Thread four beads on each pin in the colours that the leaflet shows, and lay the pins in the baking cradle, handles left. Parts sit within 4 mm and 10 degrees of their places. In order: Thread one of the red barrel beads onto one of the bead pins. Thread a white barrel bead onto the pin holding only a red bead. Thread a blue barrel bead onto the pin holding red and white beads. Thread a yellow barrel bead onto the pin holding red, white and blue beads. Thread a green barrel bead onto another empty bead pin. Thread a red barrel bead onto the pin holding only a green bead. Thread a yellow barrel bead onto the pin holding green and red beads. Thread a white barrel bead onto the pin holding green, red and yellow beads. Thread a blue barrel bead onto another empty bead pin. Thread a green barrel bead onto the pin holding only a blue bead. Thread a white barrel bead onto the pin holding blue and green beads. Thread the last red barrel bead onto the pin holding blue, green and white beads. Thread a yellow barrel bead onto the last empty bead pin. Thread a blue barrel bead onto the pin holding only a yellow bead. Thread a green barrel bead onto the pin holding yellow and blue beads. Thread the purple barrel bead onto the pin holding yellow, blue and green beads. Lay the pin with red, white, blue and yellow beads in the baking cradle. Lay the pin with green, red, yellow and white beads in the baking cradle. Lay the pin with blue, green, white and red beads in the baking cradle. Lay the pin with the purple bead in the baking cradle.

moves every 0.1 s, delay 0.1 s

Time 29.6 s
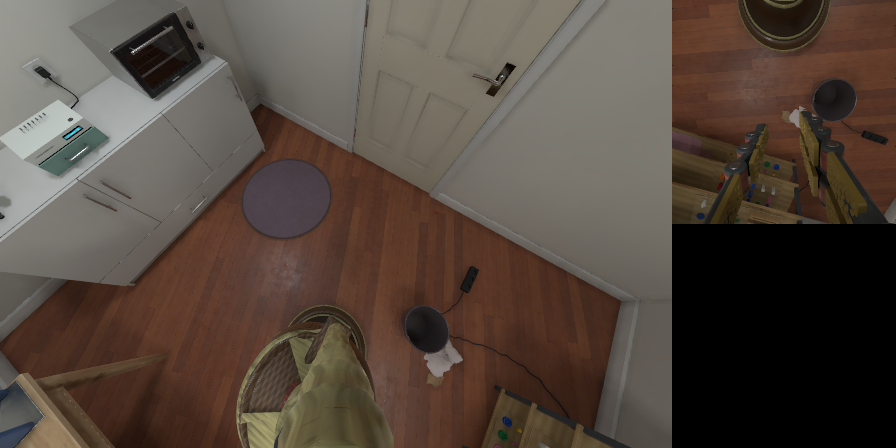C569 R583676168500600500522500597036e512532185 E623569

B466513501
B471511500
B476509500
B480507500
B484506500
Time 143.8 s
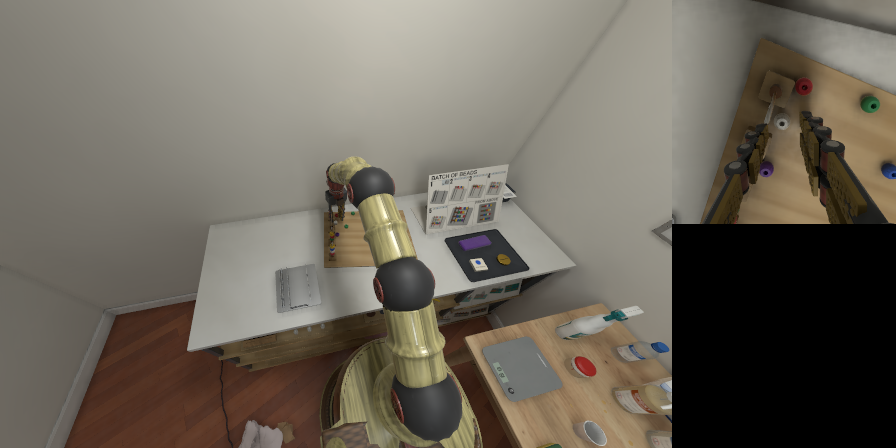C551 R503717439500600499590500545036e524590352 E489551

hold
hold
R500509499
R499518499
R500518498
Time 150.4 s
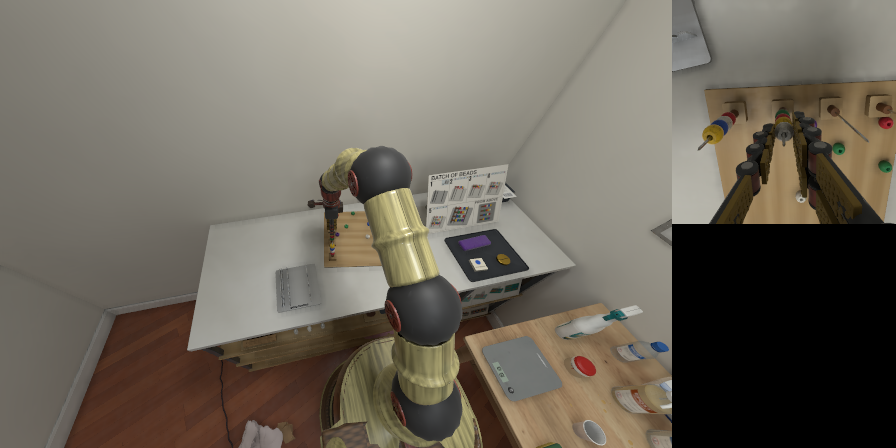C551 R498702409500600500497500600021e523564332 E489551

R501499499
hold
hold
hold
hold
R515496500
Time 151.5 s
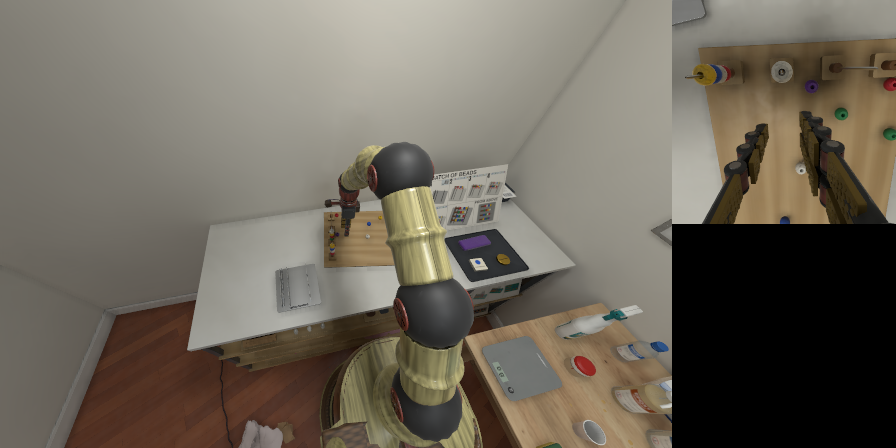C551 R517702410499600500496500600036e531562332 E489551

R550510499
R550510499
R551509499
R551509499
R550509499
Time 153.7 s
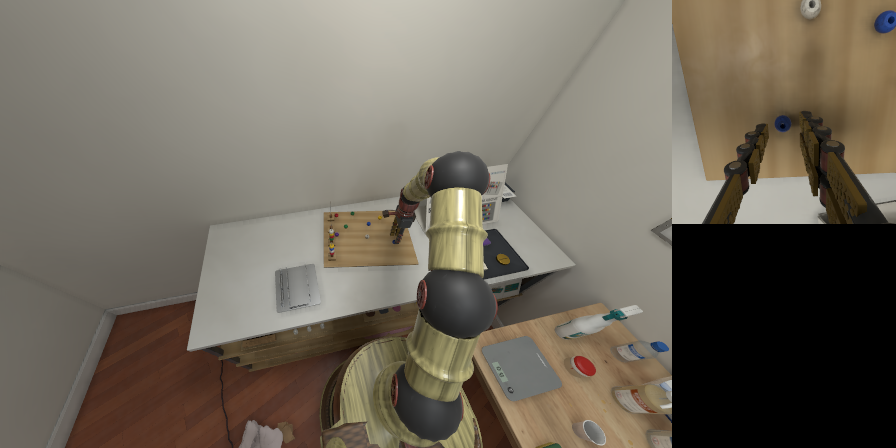C551 R574718410500600500496500600036e561571339 E489551

hold
hold
R500508498
R500517498
R500517498
R500508500
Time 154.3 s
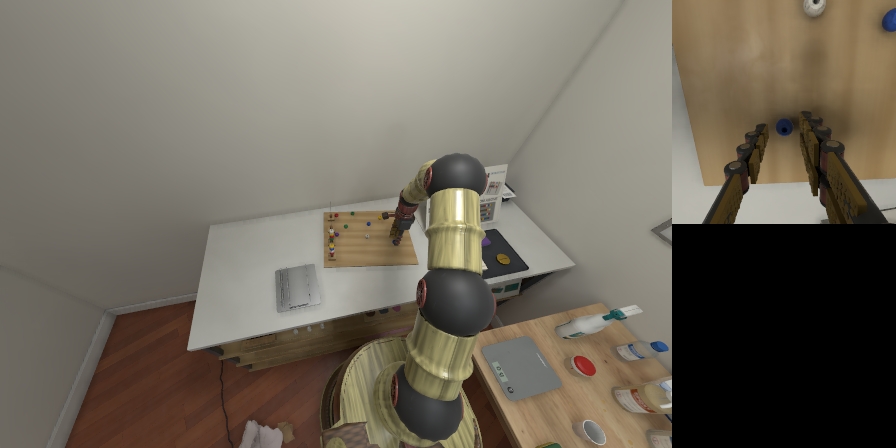C551 R574722410500600500496500600036e562574341 E489551

R499502498
R499499498
hold
R500498499500500500480
hold
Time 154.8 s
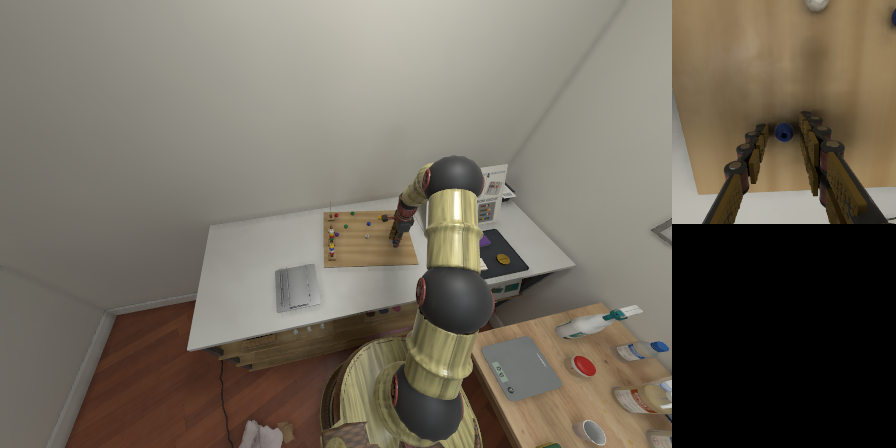C551 R574724410500600500496500600036e562575341 E489551

hold
R499498499
hold
hold
hold
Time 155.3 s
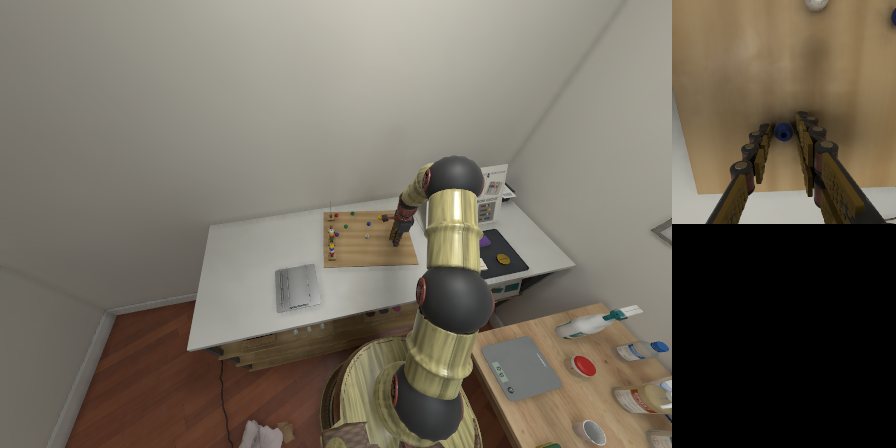C551 R574725410500600500496500600024e562575341 E489551

hold
R498496499
R494486500501500500495
R488474502
R477469506
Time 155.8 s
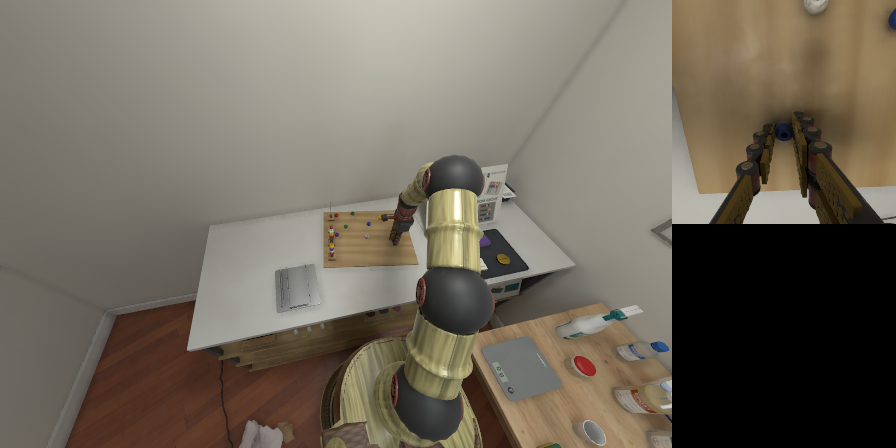C551 R573723410500600500496500600020e561574340 E489551

R465471509
R458475512499500500500
R456477513
R456477512
R456477511
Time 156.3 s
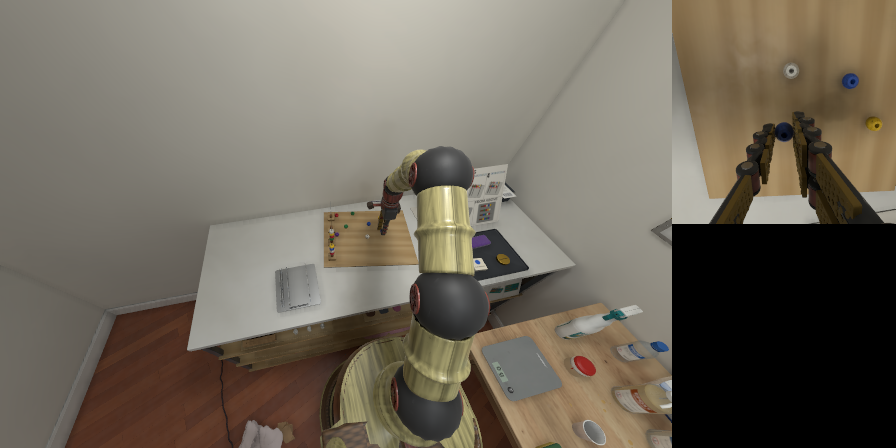C551 R555708416500600500496500600020e551568337 E489551

R456477511
R457477512
R457478512
R457478512
R457478512
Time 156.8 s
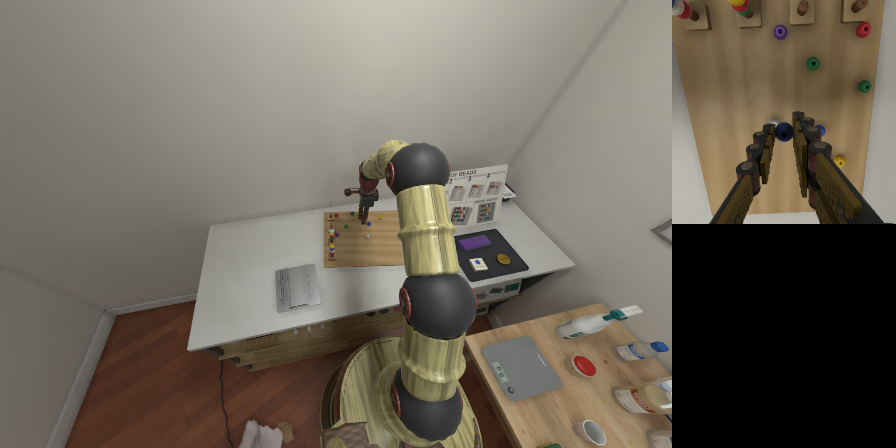C551 R532697422500600500496500600020e539566337 E489551

R457478511
R456481509
R455484507
R461489503
R470492501
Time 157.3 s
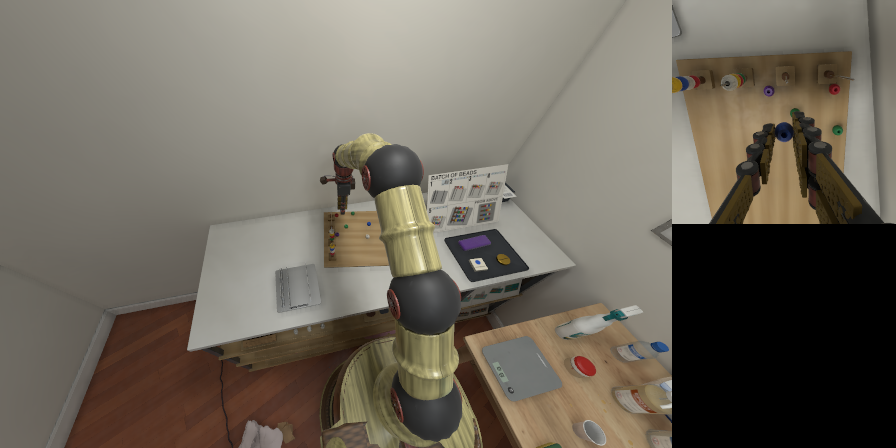C551 R507687428501600500497500600020e528567337 E489551

R484496499
hold
hold
hold
hold
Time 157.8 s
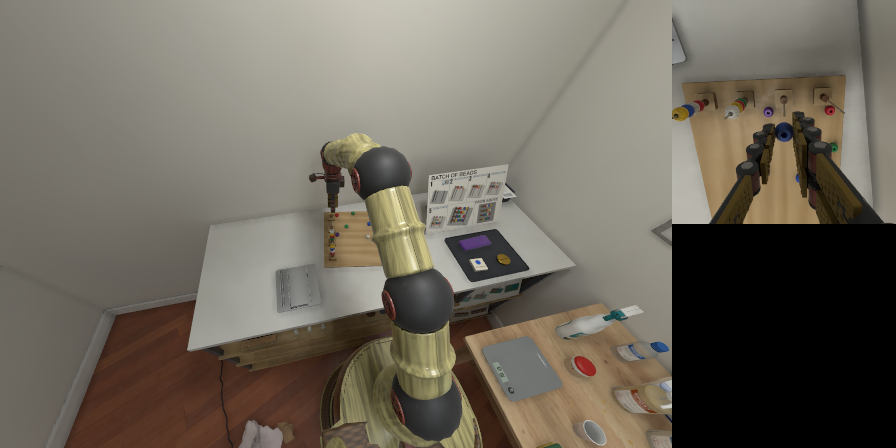C551 R499685429500600500496500600020e525568337 E489551

hold
R502499499
hold
hold
R502498499
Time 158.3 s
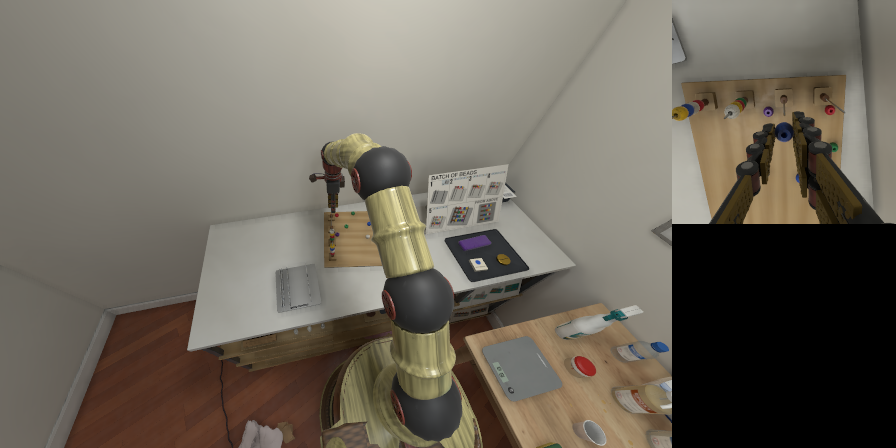C551 R499686429500600500496500600020e525568337 E489551

hold
hold
R497504500
R493509500
R494511500
R498508500
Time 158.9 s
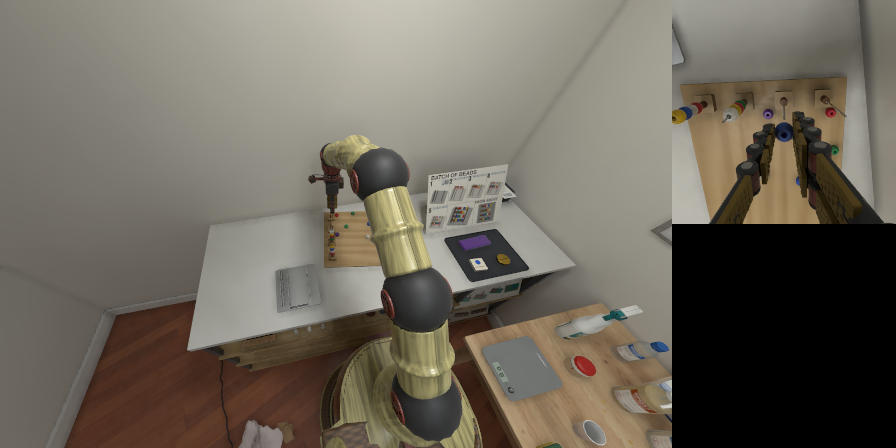C551 R498688429500600500496500600020e524570338 E489551

hold
R502499498
hold
hold
R501503499
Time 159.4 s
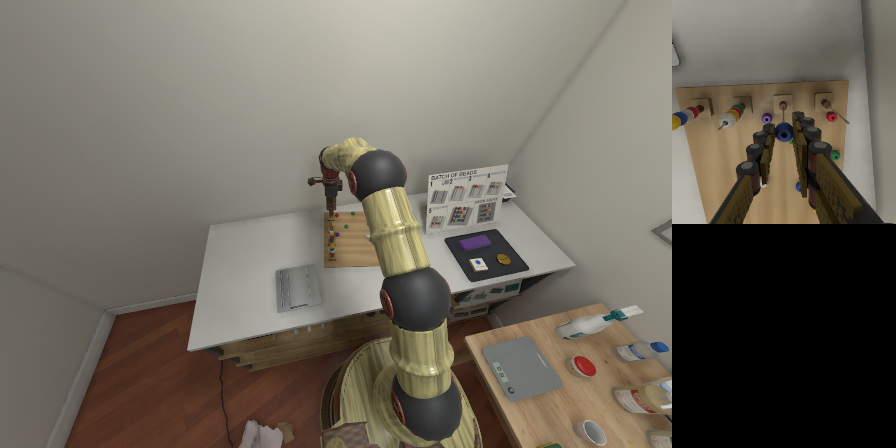C551 R497690429500600500496500600020e523571339 E489551

R501508500
R501514499
R501517499
R501525499
R501532499
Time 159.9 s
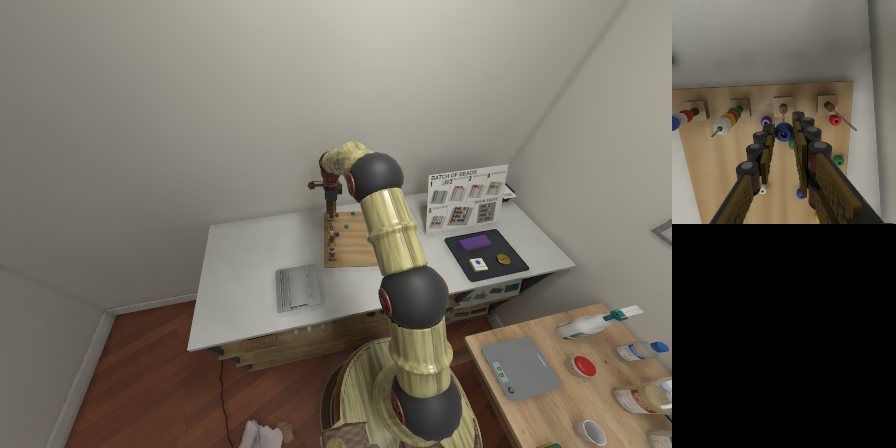C551 R497697429500600500496500600020e523574341 E489551

R501537499
R501534500
R501523499
R501511499501500501516
hold
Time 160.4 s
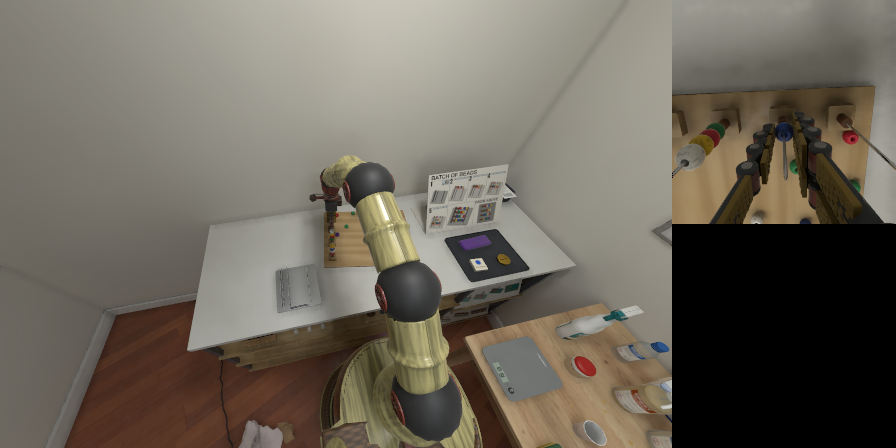C551 R497715429500600500496500600020e521583346 E489551

R501499498500500500500
R501498499
hold
hold
hold
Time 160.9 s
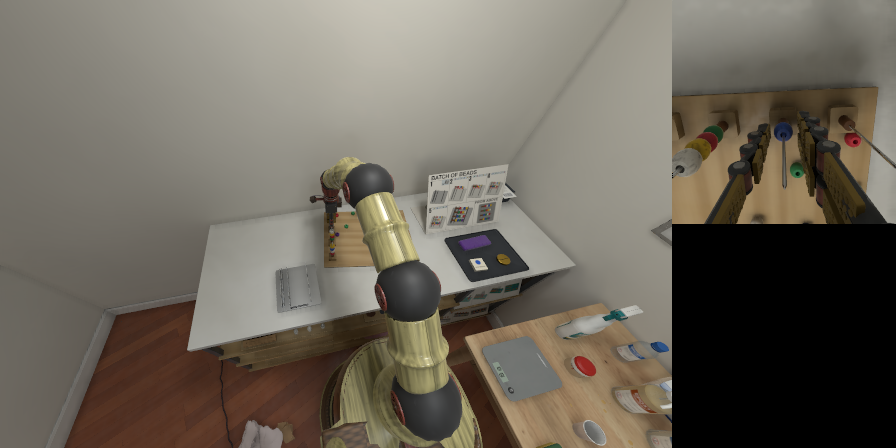C551 R497716429500600500496500600035e521584346 E489551

hold
hold
hold
R513496500
R527495501
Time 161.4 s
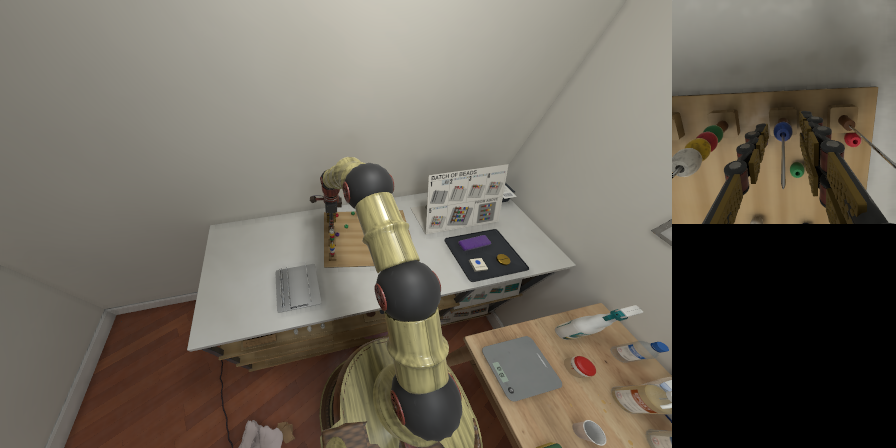C551 R498715429500600500496500600036e521583346 E489551

R538494504
R541497507
R532504509
R520510509
R509508505
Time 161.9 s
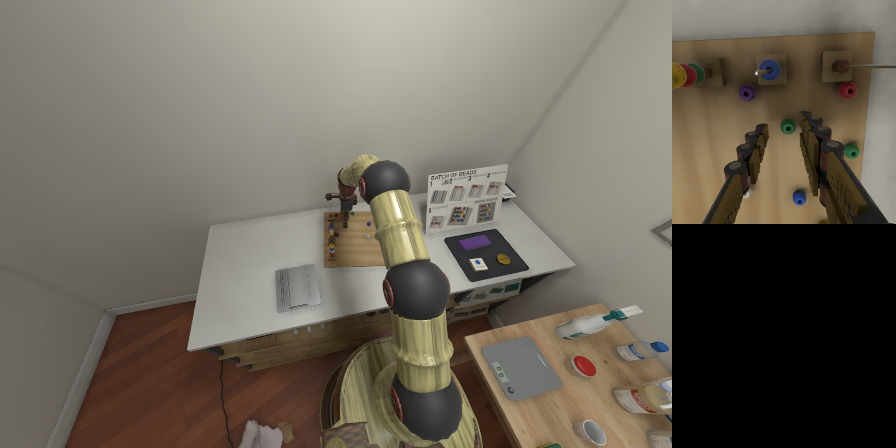C551 R514716433499600500497500600036e529583348 E489551

hold
hold
hold
hold
hold
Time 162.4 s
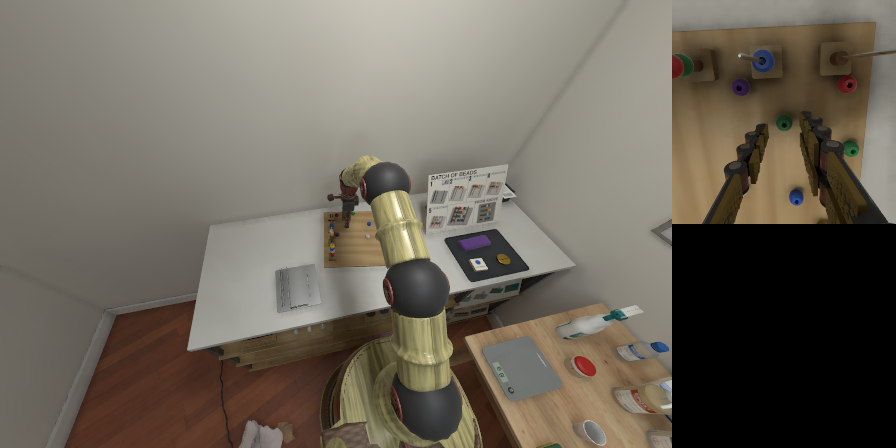C551 R516717434500600500496500600036e531585349 E489551

R500509500
R500518499
R501517498
R501508500
hold
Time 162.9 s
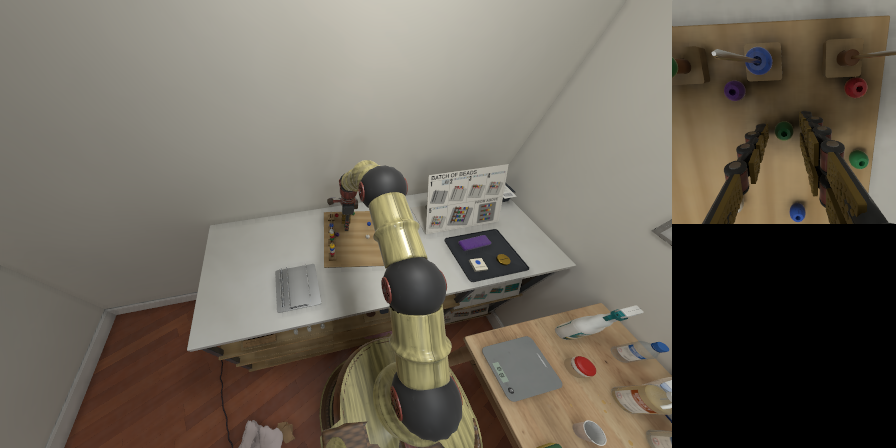C551 R516724433500600500496500600036e531589351 E489551

hold
hold
R501499499500500500480
hold
hold
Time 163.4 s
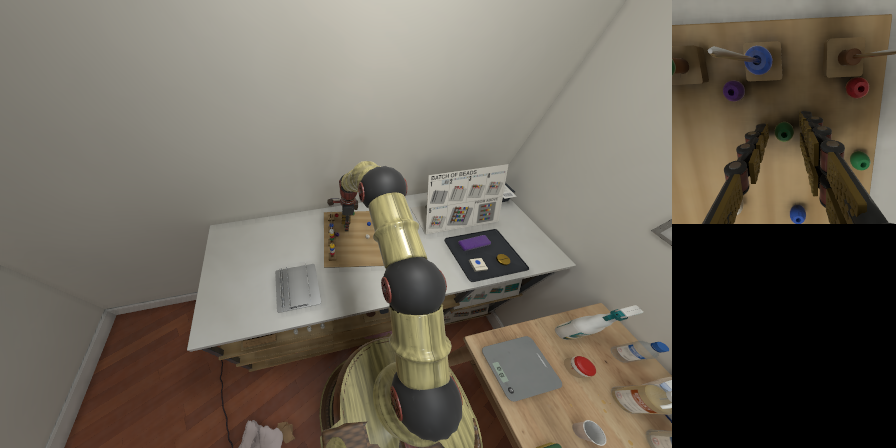C551 R516725433500600500496500600036e530589352 E489551

hold
hold
hold
hold
hold
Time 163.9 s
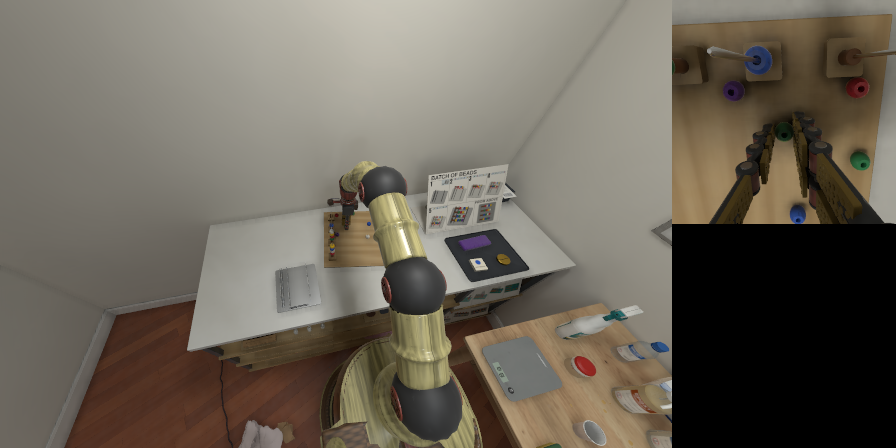C551 R516725433500600500496500600020e530589351 E489551

R501496499500500500495
R500484499
R499470498
R496458496
R493453494500500500500
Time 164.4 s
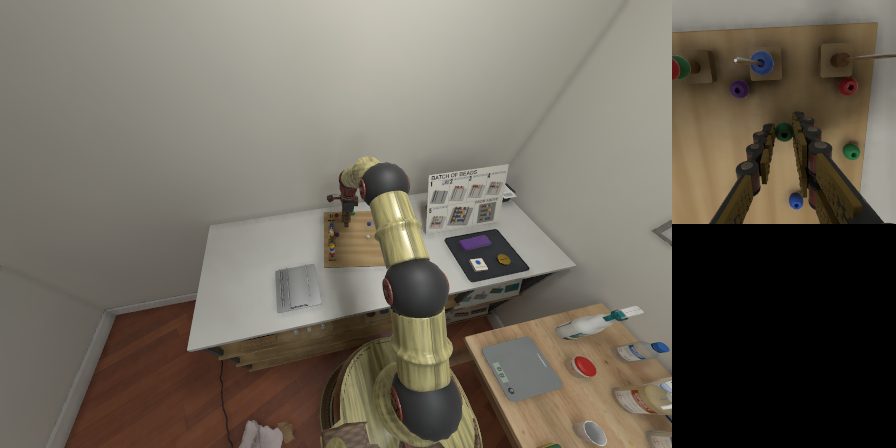C551 R515716433500600500496500600020e531585349 E489551

R490451494
R486452492
R481455492
R476459493
R474471494
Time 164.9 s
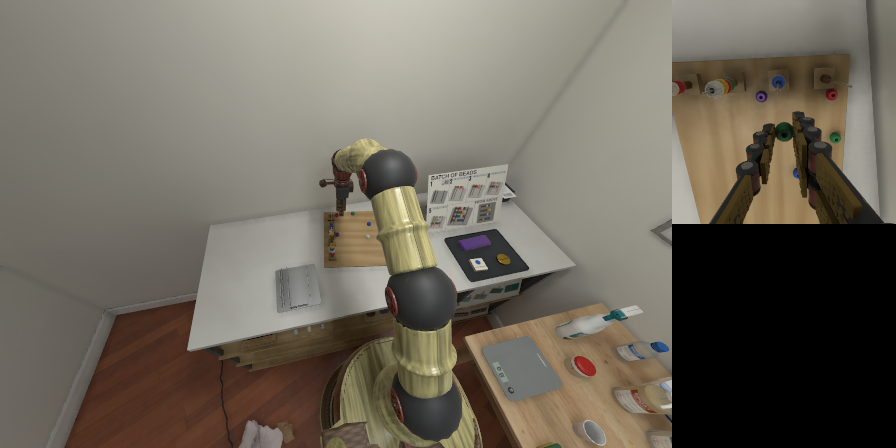C551 R507692430500600501496499600020e529571340 E489551

R475483496
R485493498
R495497499
hold
hold
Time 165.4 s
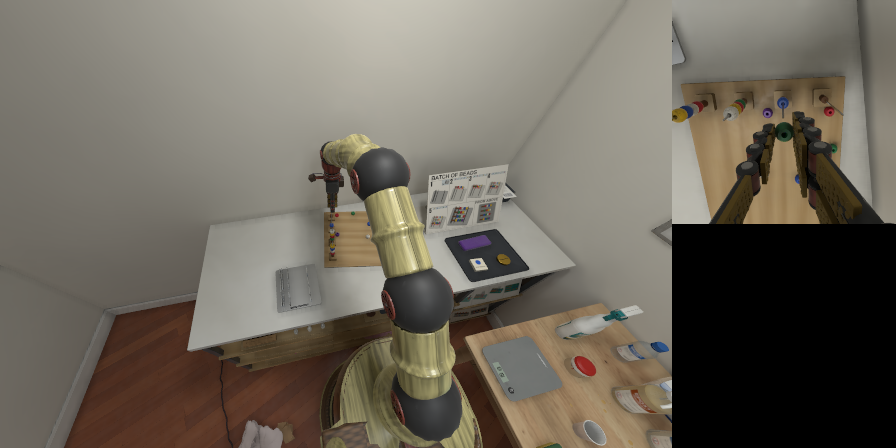C551 R499686429500600500496500600020e525569337 E489551

hold
hold
R498504499
R496509499
R497511498
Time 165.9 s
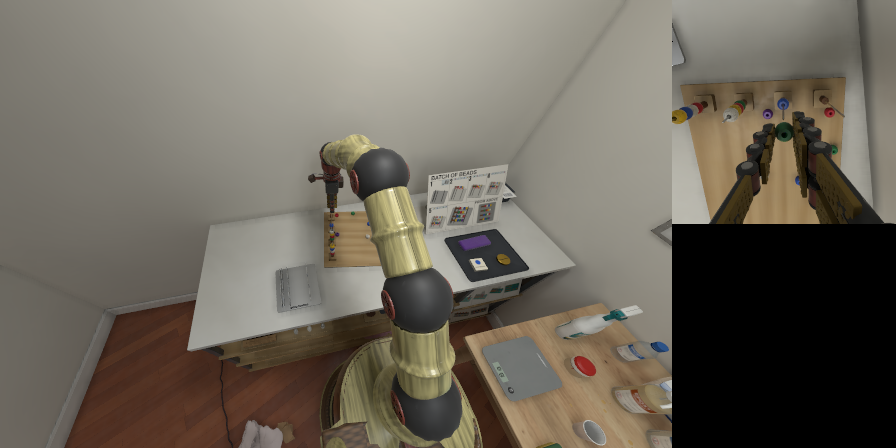C551 R498687429500600500496500600020e524569338 E489551

R499508499
hold
hold
hold
hold
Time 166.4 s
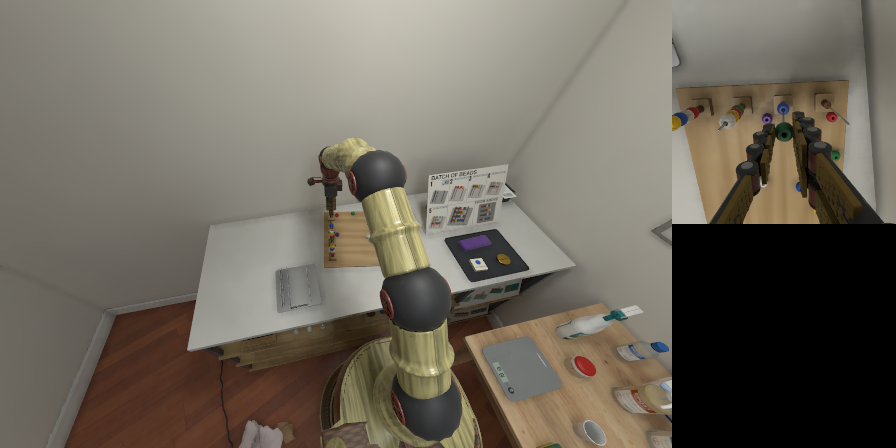C551 R497690429500600500496500600020e523571339 E489551

R502503499
R502509499
R501517499
R501524499
R501534499
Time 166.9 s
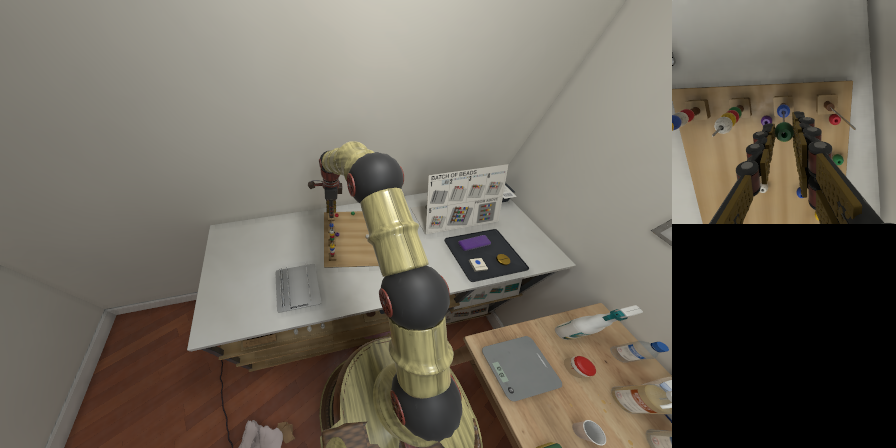C551 R497696429500600500496500600020e523573340 E489551

R501540499
R501530499
R501513500501500501516
R501501499
hold
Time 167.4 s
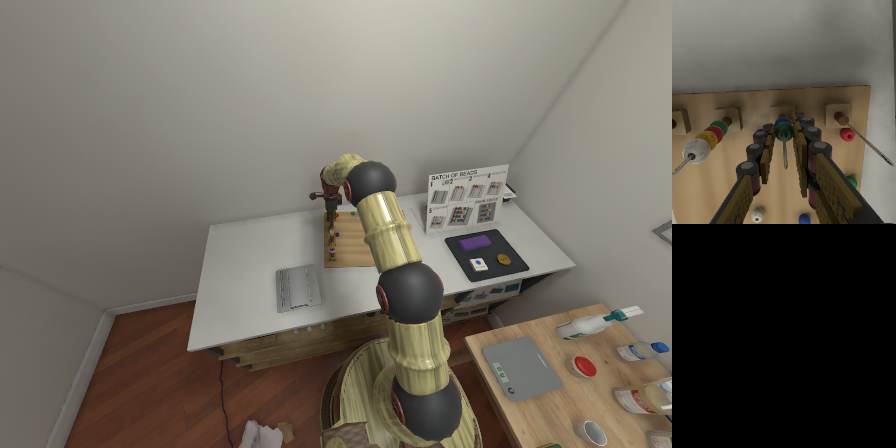C551 R497711429500600500496500600020e522581344 E489551

hold
hold
hold
hold
hold
hold
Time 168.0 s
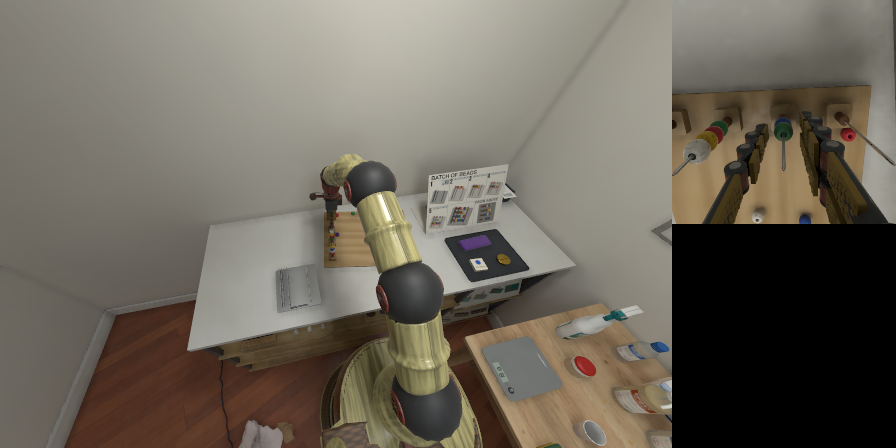C551 R497711429500600500496500600036e522581345 E489551

R516496499
R531495498
R544496495500500500500
R550498490
R552501487
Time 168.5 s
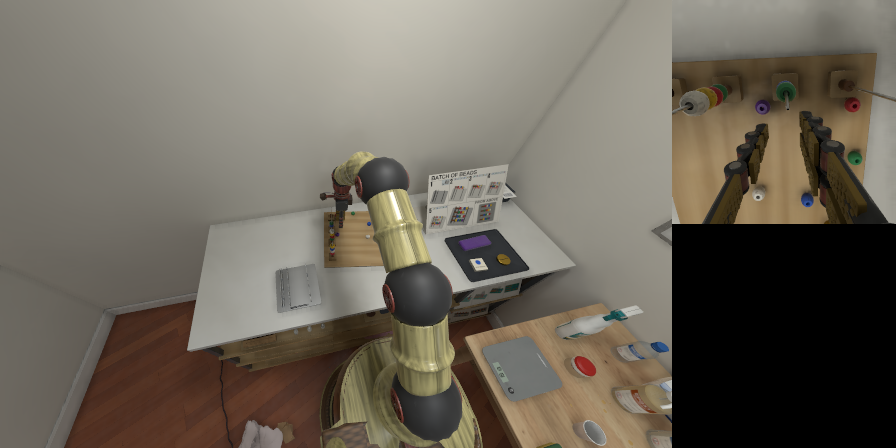C551 R511710427500600500496500600036e528578344 E489551

R551505484
R549508482
R547509482
R538511485
R526511490
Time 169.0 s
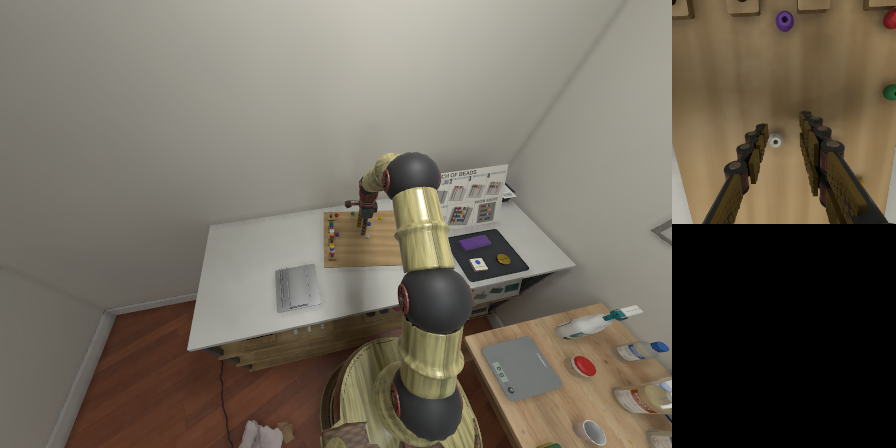C551 R537715420499600500496500600036e541574342 E489551

R513507494
hold
hold
hold
hold
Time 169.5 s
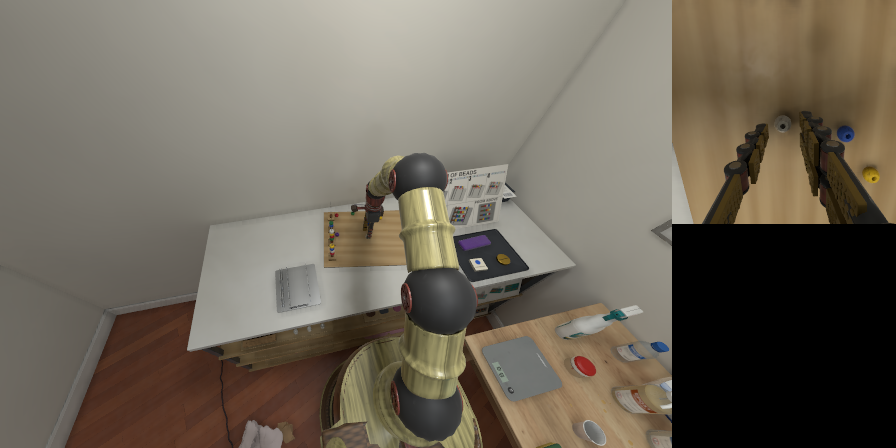C551 R541717418500600500496500600036e544574342 E489551

R500499499
hold
hold
hold
R500509499
R500518498
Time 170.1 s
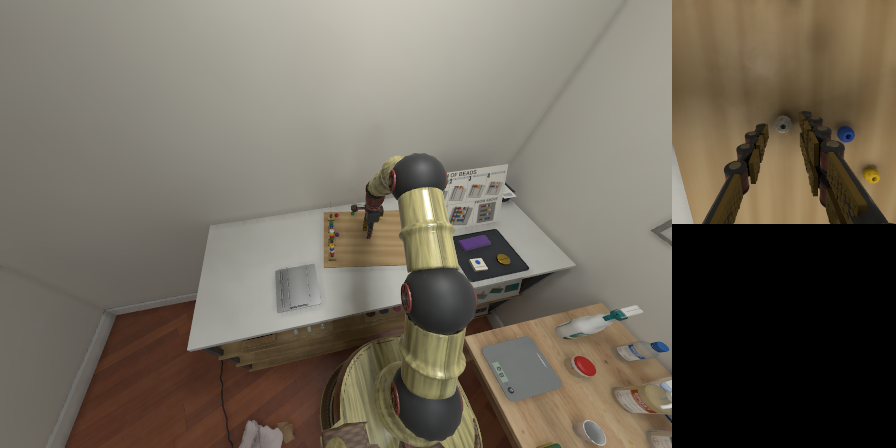C551 R541718418500600500496500600036e544574342 E489551

R500517498
R501508500
R501502499
hold
hold
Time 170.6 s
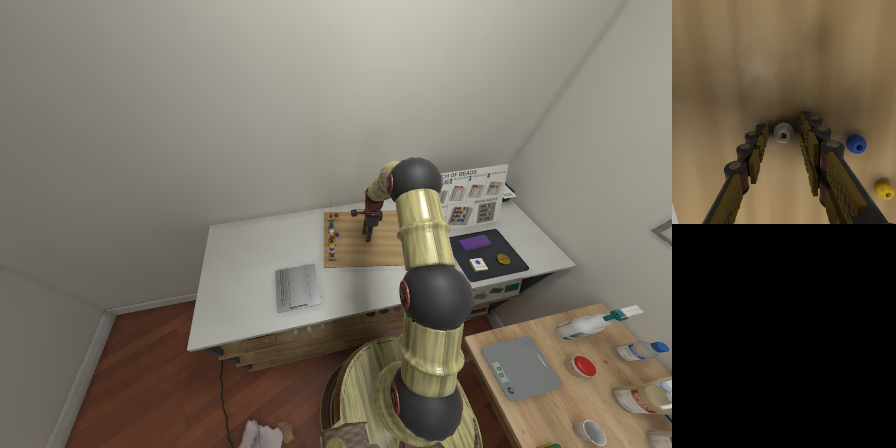C551 R541725417500600500496500600036e544578344 E489551

R500499499500500500480
hold
hold
hold
hold
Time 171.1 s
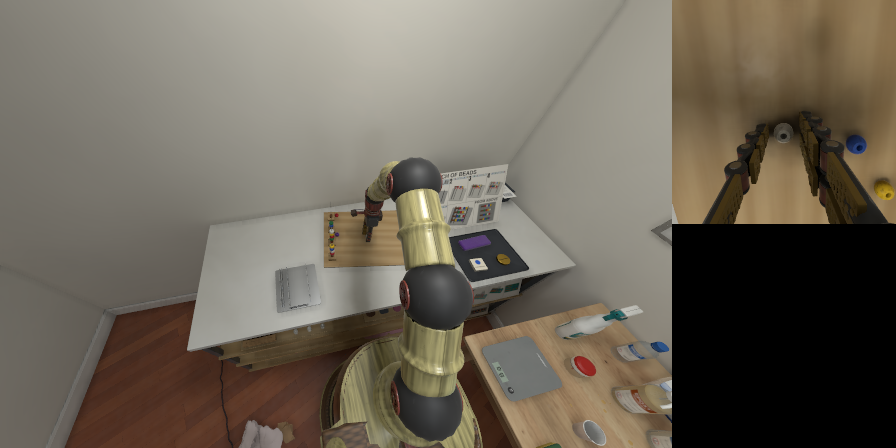C551 R541725417500600500496500600033e544579344 E489551

hold
R500498499
hold
R499490500
R496476501500500500495
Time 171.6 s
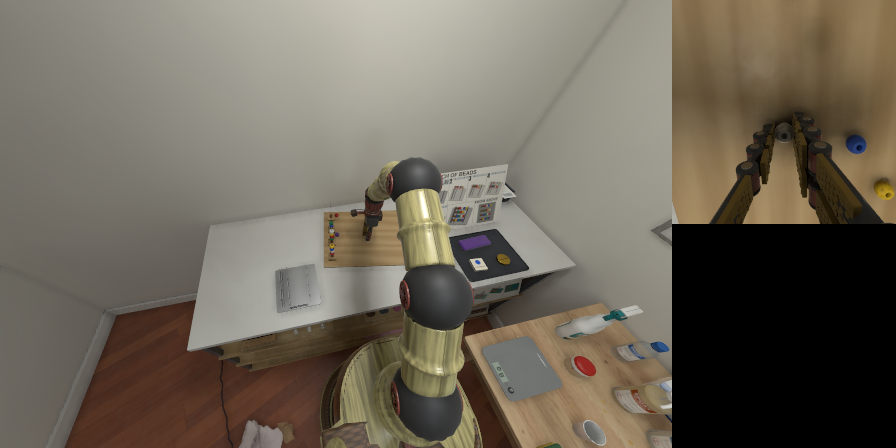C551 R541725417500600500496500600020e544579344 E489551

R488464503
R477458506
R467458510
R462461514500500500500
R461464514
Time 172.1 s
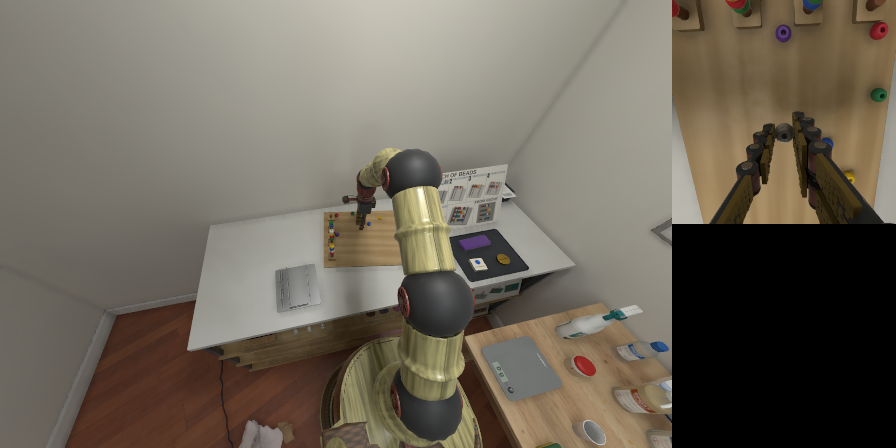C551 R530705422500600500496500600020e539570339 E489551

R461464513
R459465512
R457469510
R458477507
R463486503
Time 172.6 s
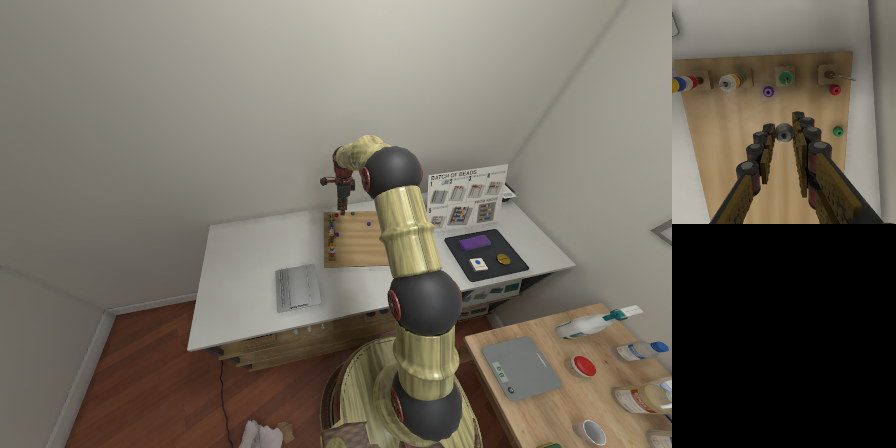C551 R508688428500600500496500600020e529568337 E489551

R475493500
R490496499
R500498498
hold
hold
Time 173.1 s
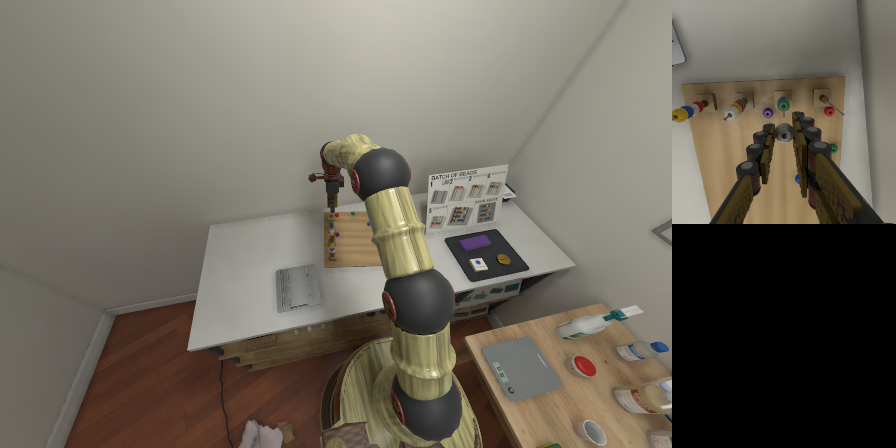C551 R499686429500600500496500600020e525569337 E489551

hold
R497505500
R494510500
R496511499
R499507499
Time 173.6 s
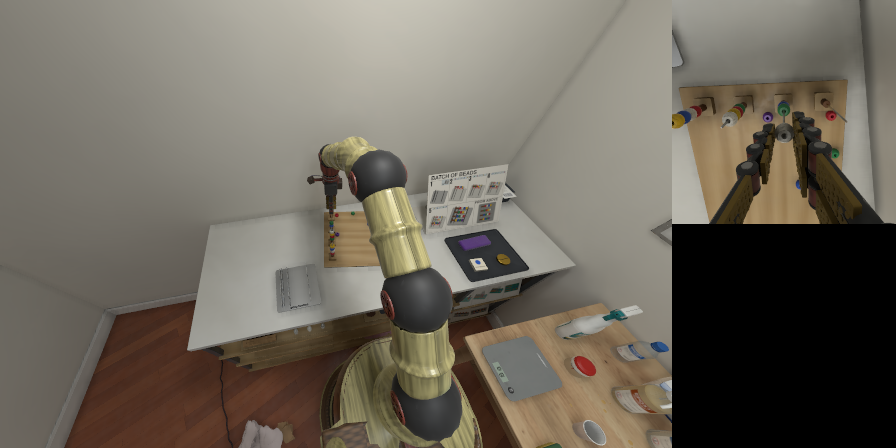C551 R497689429500600500496500600020e523570338 E489551

hold
hold
R501498499
hold
hold
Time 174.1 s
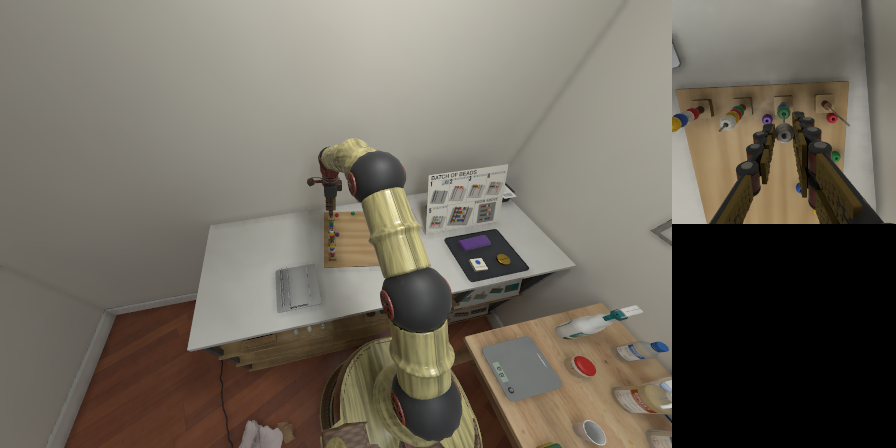C551 R497691429500600500496500600020e523571339 E489551

R501502500
R502507499
R502513499
R502517499
R501524499
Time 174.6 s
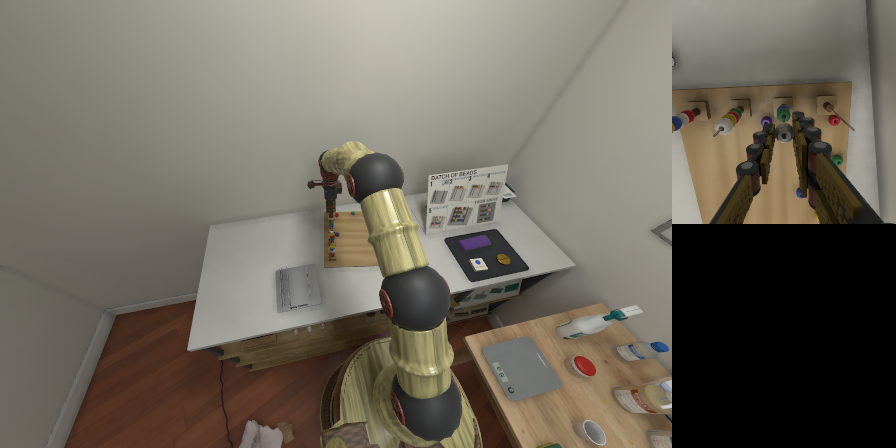C551 R497696429500600500496500600020e523573340 E489551

R501528500
R501523499
R501512499500500500516
hold
R501498498
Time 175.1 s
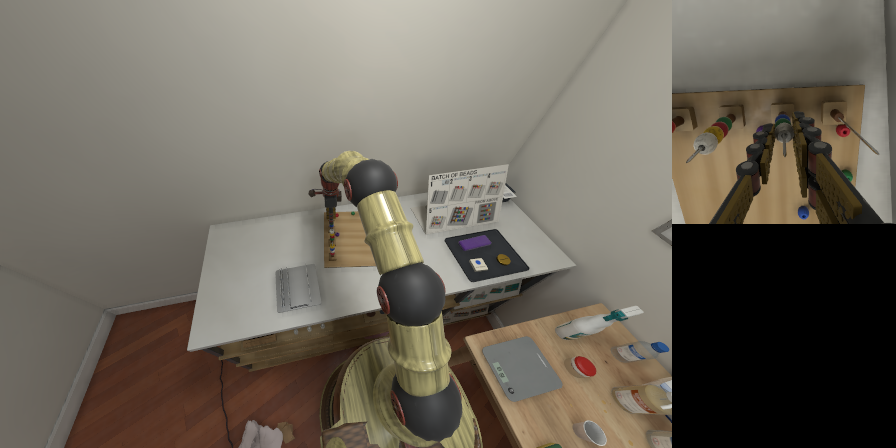C551 R497707429500600499496501600020e522579343 E489551

hold
R501499499
hold
hold
hold
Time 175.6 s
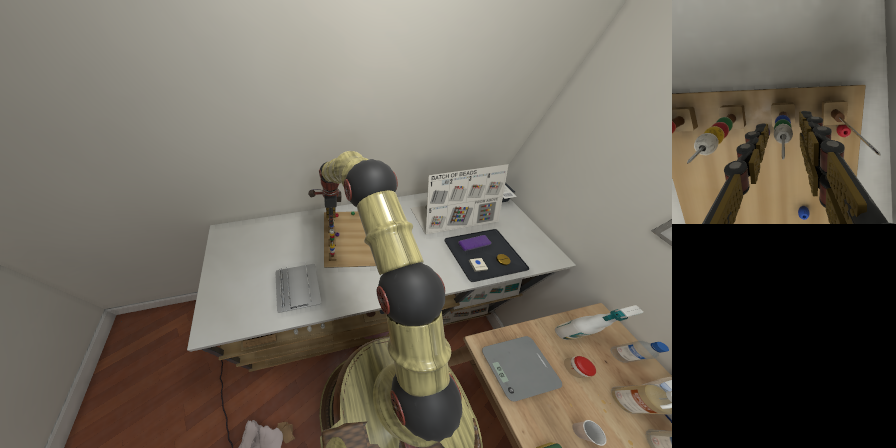C551 R497707429500600500496500600036e522579344 E489551

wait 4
R502497499
hold
R502498499
hold
hold
R515497501
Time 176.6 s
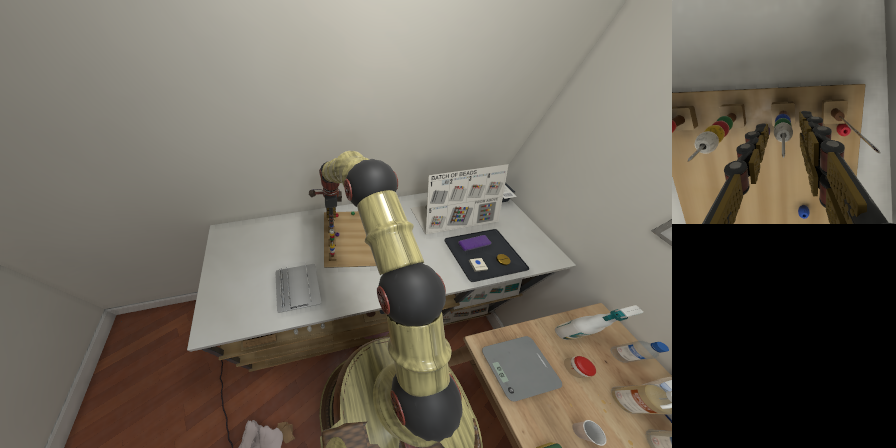C551 R497707429500600500496500600036e522579344 E489551

R527496506
R528501520501498501500
R519509534501495500500
R506517541500494500500
R495520541500494500500
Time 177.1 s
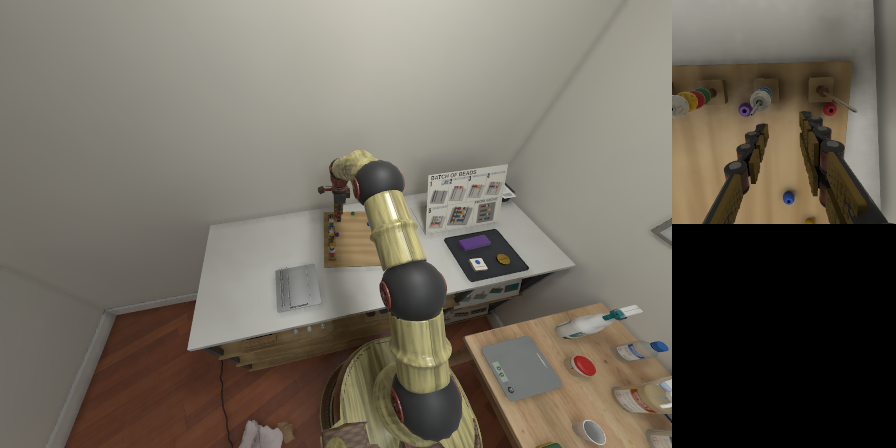C551 R506708438500600500493500600036e526584349 E489551

R493518532500494500500
R495514520501495500500
R498506509502497500500
hold
R501498499
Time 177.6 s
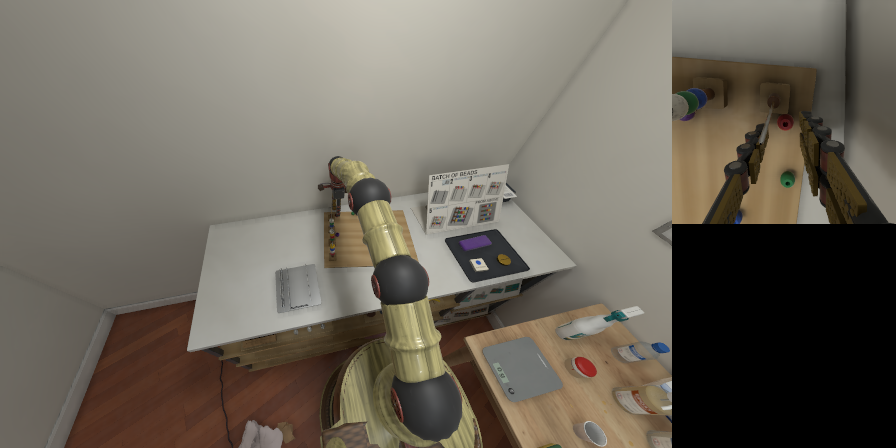C551 R504717452500600499484501599036e525603357 E489551

hold
R501501500
R500509500
R500517499
R500516498
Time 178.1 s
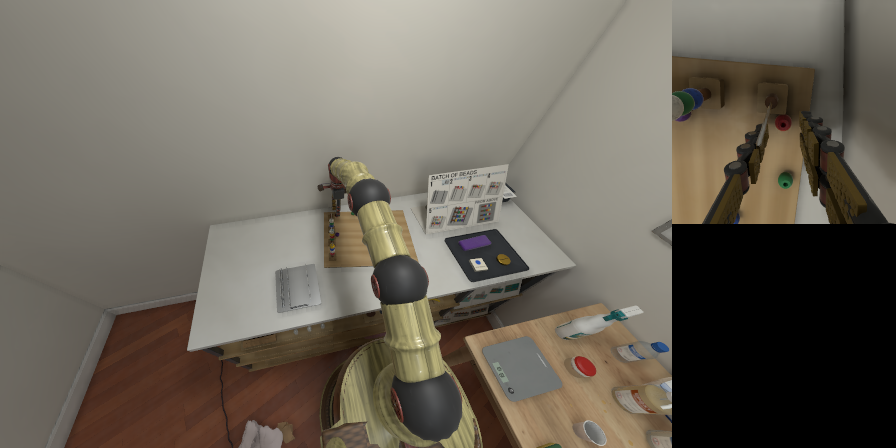C551 R504719453500600500484500599036e525605359 E489551

R501508499
R501502499
hold
hold
R501498499500500500480
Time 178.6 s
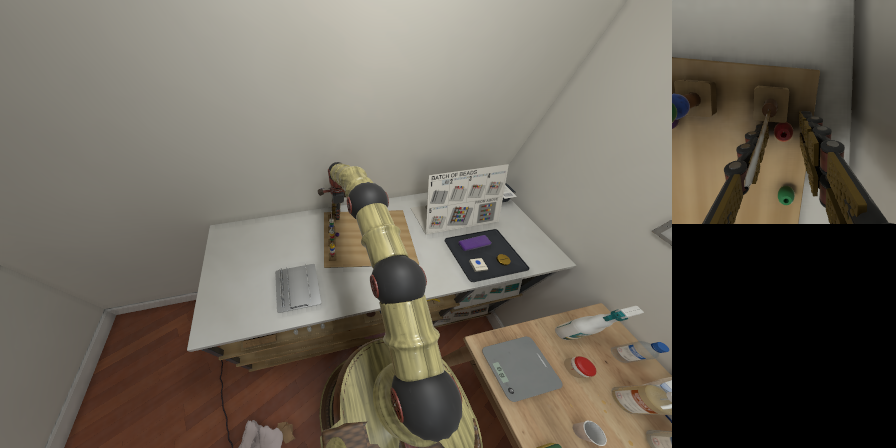C551 R504725453500600500484500599036e525608359 E489551

R501498499
hold
hold
hold
hold
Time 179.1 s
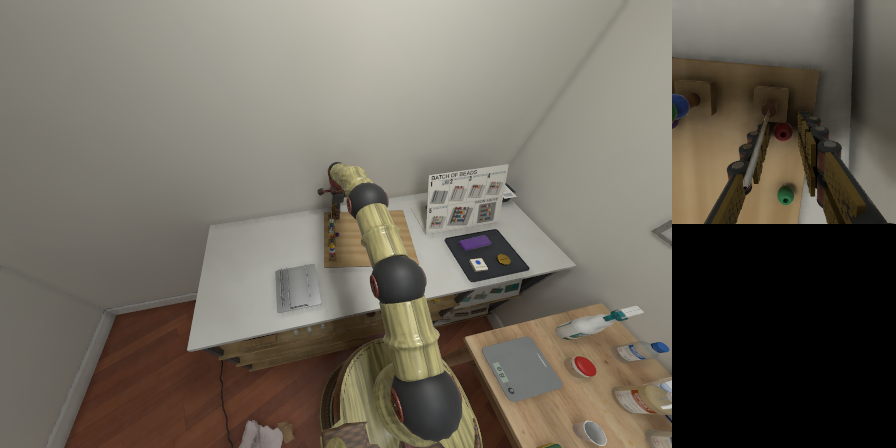C551 R504725453500600500484500599029e524608359 E489551

hold
hold
R501496499
R501484499500500500495
R501470498
